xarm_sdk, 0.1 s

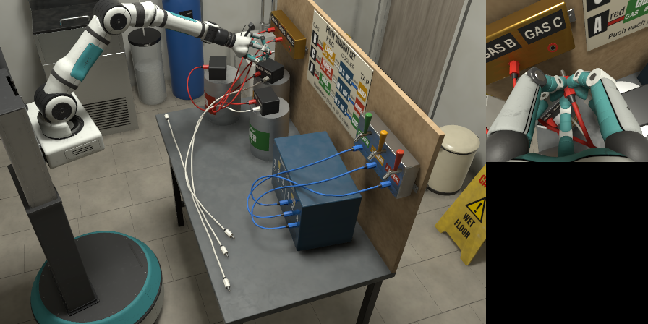R 892 -65 408, 83 -36 -43, -51 -15 -85, 14, tips 0 -12 142, 12 -5 142, 12 11 143, -12 11 143, -11 -4 141. Base. Camera -143 -1522 1452, 39 62 -68, 85 -53 0
arm.set_servo_cartesian([892.3, -64.8, 407.9, -116.9, -18.1, -104.8])
arm.set_gripper_position(74)
arm.move_thumb(0.0, -12.0, 142.0)
arm.move_index(12.1, -4.5, 142.2)
arm.move_middle(12.4, 10.8, 143.5)
arm.move_ring(-11.6, 11.3, 143.1)
arm.move_little(-11.1, -3.6, 141.4)
base.move(0.0, 0.0, 0.0)

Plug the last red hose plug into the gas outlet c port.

arm.set_servo_cartesian([926.3, -73.4, 408.4, -114.7, -19.6, -104.3])
arm.set_gripper_position(79)
arm.move_thumb(0.0, 8.6, 126.3)
arm.move_index(-18.7, 5.8, 115.1)
arm.move_middle(-10.9, -15.4, 114.5)
arm.move_ring(10.6, -14.6, 115.8)
arm.move_little(17.7, 6.2, 116.5)
base.move(0.1, -0.1, 0.0)
